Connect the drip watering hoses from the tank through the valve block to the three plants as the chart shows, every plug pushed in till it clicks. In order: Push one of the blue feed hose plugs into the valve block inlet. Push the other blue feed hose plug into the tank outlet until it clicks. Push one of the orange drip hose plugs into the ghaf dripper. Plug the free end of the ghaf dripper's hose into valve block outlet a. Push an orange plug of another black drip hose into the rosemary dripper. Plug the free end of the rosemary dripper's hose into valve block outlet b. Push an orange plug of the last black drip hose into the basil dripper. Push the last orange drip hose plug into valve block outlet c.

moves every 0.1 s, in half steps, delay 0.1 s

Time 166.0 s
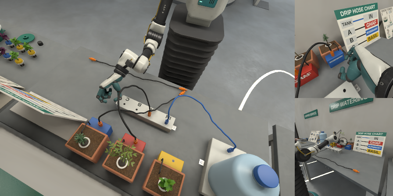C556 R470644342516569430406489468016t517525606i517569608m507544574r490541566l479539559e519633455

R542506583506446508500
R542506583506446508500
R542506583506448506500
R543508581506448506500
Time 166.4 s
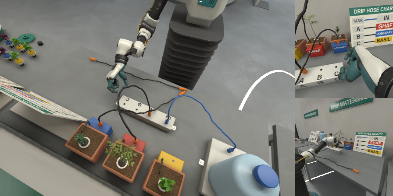C556 R479646360536574443425485435016t517525606i517569608m507544574r490540566l479539560e507632478

R539506574506452506500
R529504554505464504500
R517502533504478501500
R508500515502488501500
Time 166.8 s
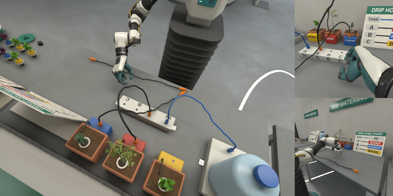C556 R488648377548578460452486414016t517525606i517569608m507544574r490540566l479539560e492621496

R504500508
hold
hold
hold
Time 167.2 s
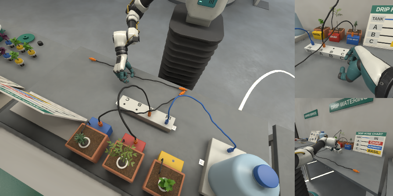C556 R489649379550578463456486411016t517525606i517569608m507544574r490540566l479539560e488618498

hold
hold
R501498498
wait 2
R503500499
hold
R503498499
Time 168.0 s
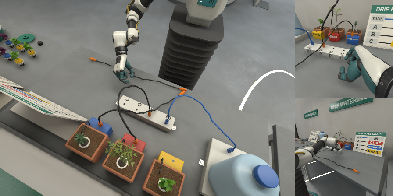C556 R489649379550578463456486411016t517525606i517569608m507544574r490540566l479539560e488618498

B501506500
B503517500
B505530500
B506541499
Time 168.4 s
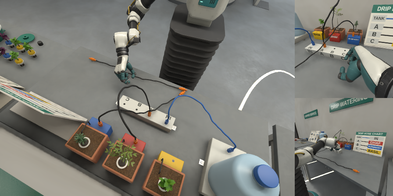C556 R492649378551578463456486411016t517525606i517569608m507544574r490540566l479539560e492618497

B508550499
B509558500
B510563500
B510564499
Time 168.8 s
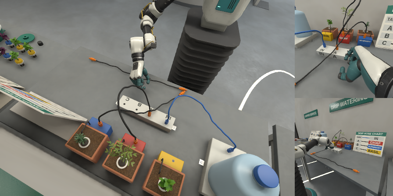C556 R514649368550578463456486411016t517525606i517569608m507544574r490540566l479539560e511618489

B510561499
B509558500
B508552500
B507542499
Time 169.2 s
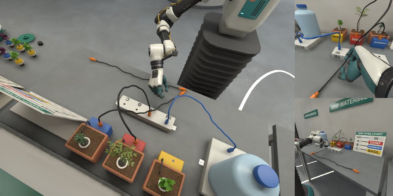C556 R537649358550578463456486411016t517525606i517569608m507544574r490540566l479539560e535618478

B505530499
B503518500
hold
hold
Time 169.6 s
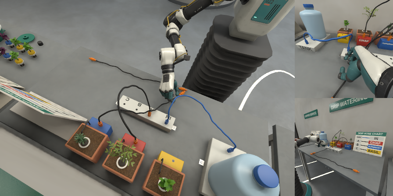C556 R548649353550579463456486411016t517525606i517569608m507544574r490540566l479539560e547618473

hold
hold
hold
hold
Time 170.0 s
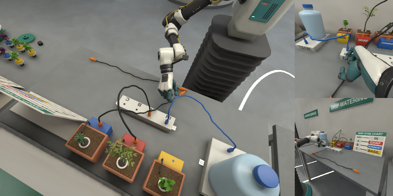C556 R547649354550578463456486411016t517525606i517569608m507544574r490540566l479539560e548618473

hold
hold
hold
hold
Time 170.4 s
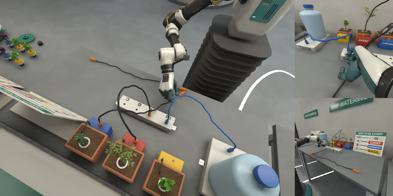C556 R547649353550578463456486411016t517525606i517569608m507544574r490540566l479539560e548618473

R508500507501488503500
R513502517503474505500
R517504527504462506500
R519506532506454506500
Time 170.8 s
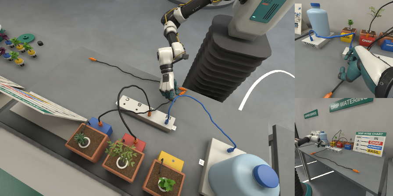C556 R549650356552580470467486407016t517525606i517569608m507544574r490540566l479539560e545615473

R523506533506450508500
R525506533506450508500
R527506534506450508500
R527506534506450506500
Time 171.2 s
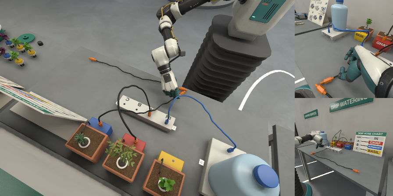C556 R553652363554583490498489401016t517525606i517569608m507544574r490540566l479539560e536607472

R525504533506450506500
R525506533506448508500
R525508532508448509500
R524510529508452509500
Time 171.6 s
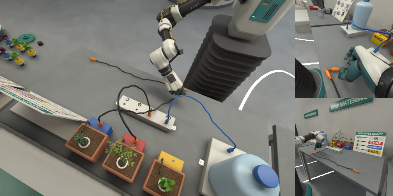C556 R558654373548587515539494408016t517525606i517569608m507544574r490540566l479539560e537609466

R523516527506460506500
R520524523505470504500
R512530515503482503500
R504526506
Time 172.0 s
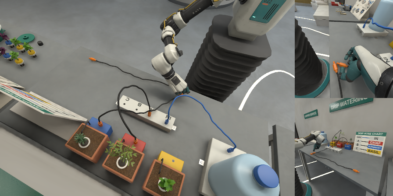C556 R562659379539587530562500421016t517525606i517569608m507544574r490540566l479539560e543617460

R502516501
hold
hold
hold
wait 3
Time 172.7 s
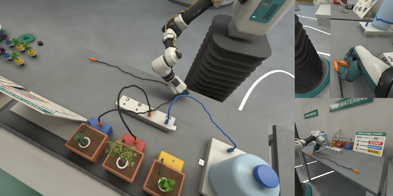C556 R562662379538588531563500422016t517525606i517569608m507544574r490540566l479539560e546620459

R508510490t500502500i501498499
R513522481t500507498i501493497m500500498r500500498l500500498
R514530484t500503500i501496499m499500500r500500499l500500499
R508532490t500508497i501492497m500500498r500501498l500500498
R504524495t500498501i500503502m500500501r500500501l500500501
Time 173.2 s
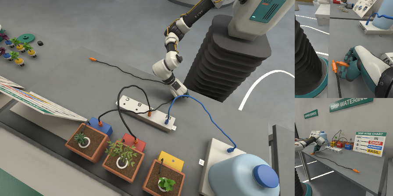C556 R563666376538587531563500422009t517530605i518564606m506544573r490540565l479539559e551624455

R503514499i499503502
R502506501t500495502i499505502
hold
hold
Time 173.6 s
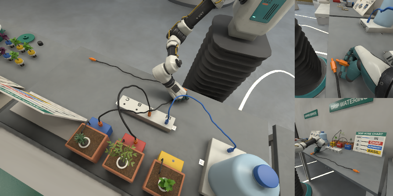C556 R564670376538587531563500422011t517529606i518566608m507544573r490540566l478539559e554626453

Rm499500501
Rt500505500i500495500
Rm500500501
Ri501495500
Rt500499500i501495500
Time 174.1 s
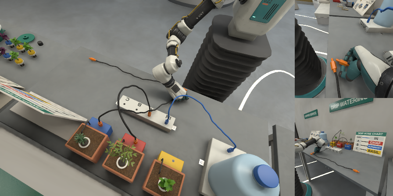C556 R564670376537588530563500422008t518531606i518563608m506544574r490540566l478539560e554626453

Rt500497500i501495500
Rt500500499i500498499
Rt501508496i501494496m500500498r500500498l501500498
Rt501515493i502490493m500500497r500500497
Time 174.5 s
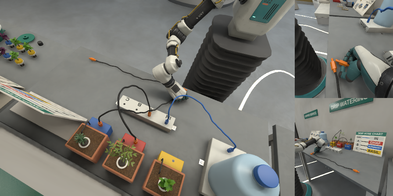C556 R564670376537588530563500422008t518529606i518560608m506544574r490540566l478539560e554626453

Rt501515493i502488493m500500497l501500497
R502490501t501511496i502491497m500500497r500500497
R502480501t501510496m500500497r500500497l501500498
R503466499t501508497i501494499m500500497l500500498
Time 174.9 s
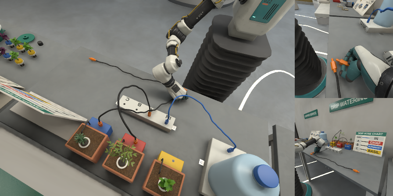C556 R564669376537588531563500422004t517532606i519558606m506544570r490540562l479539556e553625454

R503456499497500501500t501506497i500495498m500500497r500500497l500500498
R497444497492498506500m500500497l500500498
R494438498486496510500m500500497r500501497l500501498
R492448497485496512500m500500497l500501498
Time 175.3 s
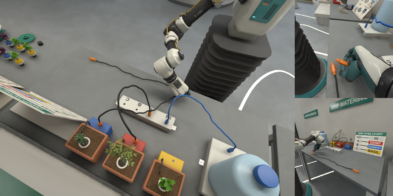C556 R563660375535590527563499423004t518533607i519559607m506544566r490540559l479539554e549622456

R495466496489498509500
R499484497
Rm500501498r500501499l500501499
R503496499
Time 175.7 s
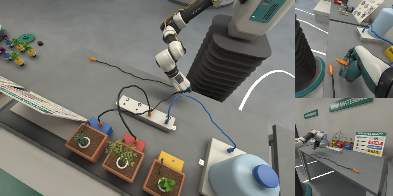C556 R561654375530593522565497424004t518533607i519559607m507544564r490541558l478540552e543617459

hold
Rr500501499l500501499
hold
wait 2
R485492499485496506500t501507496i501494497r499501500
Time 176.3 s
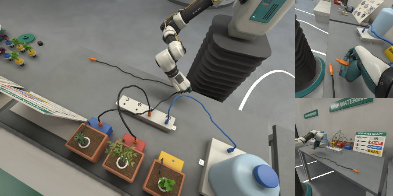C556 R562654374530593522564497424004t518533607i519559607m506545562r490542556l478542551e543617459

R467484498471492511500i501493497
R453478497461488515500t501508495i501492497
R446478497455486517500
R441478495450484517500t501510494i501491496
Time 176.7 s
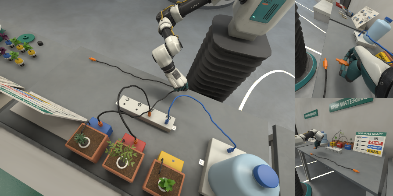C556 R553651373521598503570487430004t518533606i519559607m506545562r490543556l478542551e536609464

R440478491450484517500t501512493i502489494
R436478483449486519500t502513493i503487493
R432478475451488520500t501512494i502488494
R431478467456492525500t501510495i500490495r500500499
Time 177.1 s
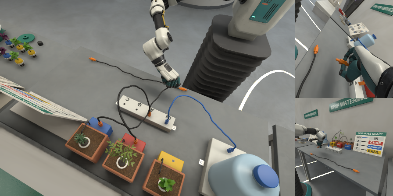C556 R539647369510594469580473446003t518534606i522558607m506545562r490543556l478542551e523585470

R429480460458496532500t501506497i497494497
R427482453460498537500
R423482445462500540500
R423482439463502541500
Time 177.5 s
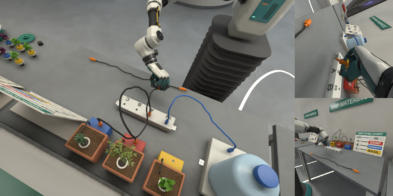C556 R525643361494583445586477455003t518533606i518559607m506545562r490543556l478542551e521580469

R421482434463504541500t501507496i502492497
R421486432461504542500t501509495i502491496
R426490436463504541500t501511494i502489494
R443504450470502532500t502513493i502487493
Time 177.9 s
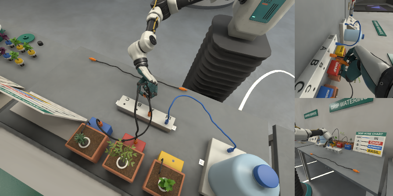C556 R505639345469556423590492458003t518533606i519559608m506545562r490543556l478542551e526594464

R458518463477500524500t502515492i502486492
R479528480484500516500t502514492
R496528494491500510500t502509495i497491495r500501500
R504516501494500504500t502506497i499494497
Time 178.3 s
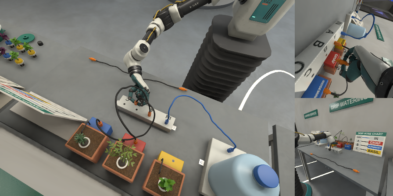C556 R497643338462539416591500459003t517534606i520558607m506545562r490543556l478542551e531604455

hold
hold
hold
hold
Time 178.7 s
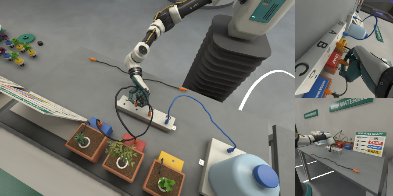C556 R497645338461537415591500459003t518533606i518559607m506545562r490543556l478542551e532606455

hold
hold
R504496501
hold
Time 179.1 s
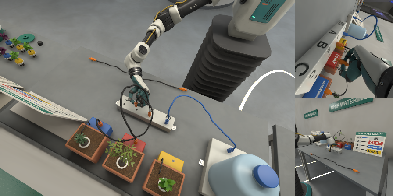C556 R497645338461537415591500459003t518533606i518559607m506545562r490543556l478542551e532606455

hold
R502496501
hold
hold
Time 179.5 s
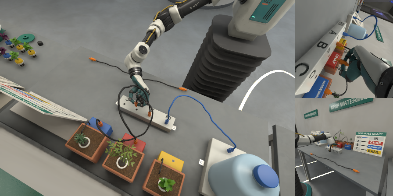C556 R497645338461537415591500459003t518533606i518559607m506545562r490543556l478542551e532605455

hold
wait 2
R504508499
R505518497503500499500
R506522496
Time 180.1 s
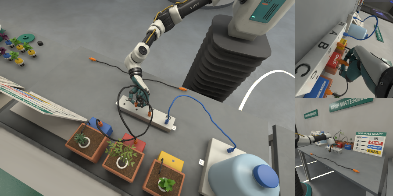C556 R497646338462537416591500459003t518533606i518559607m506545562r490543556l478542551e532606455

R506516496
R504510499
R502500501
hold
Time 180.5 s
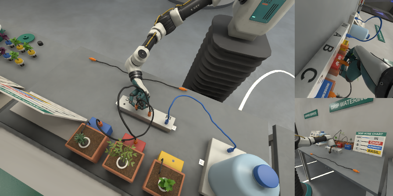C556 R497650337462538416591500459003t518533606i518559607m506545562r490543556l478542551e534608452

hold
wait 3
R502502501501500498500
R502510501
R502512501
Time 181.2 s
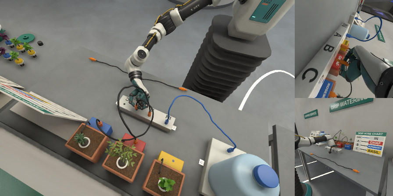C556 R497651337462539416591500459003t518533606i518559607m506545562r490543556l478542551e534609452

R504508501502500501500
R504504506
R506502508500500500500
R504504508499500497500t501507496i501493497
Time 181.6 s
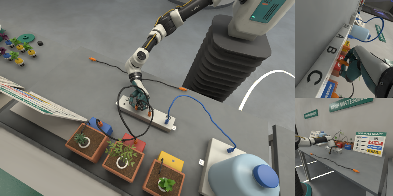C556 R498653338462539416591500459003t518533606i518559607m506545562r490543556l478542551e535609451

R503508503498500493500t502509495i502491496
Rt501512494i502487494
R501504503499500497500t502514493i503485492
Rt502516492i503484491
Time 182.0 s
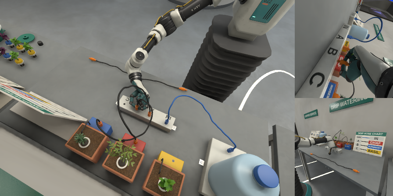C556 R498653338463539416591497459003t517534606i518559607m506545562r490543556l478542551e535609451

R501502503t503518490i504482489
R501504503t503521488i504479487m500500501
R501508503501500498500t505526482i506474481
R499512504499500496500t505527481i506474480
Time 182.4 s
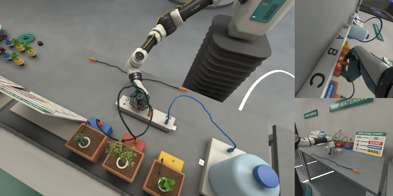C556 R498654338464539415591496459002t516534606i519558608m506545563r490543556l478542551e535609451

R499512504497500495500t505528480i506473479
R498514506497500495500
R500516506497500495500t506527481
R498518506500502494500
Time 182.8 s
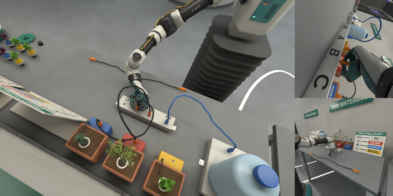C556 R498655338465538414591491459001t514536605i518559608m506545563r490543556l478542551e535610450

R498520506499500496500
R498520506501500496500
R498520506501500498500
hold
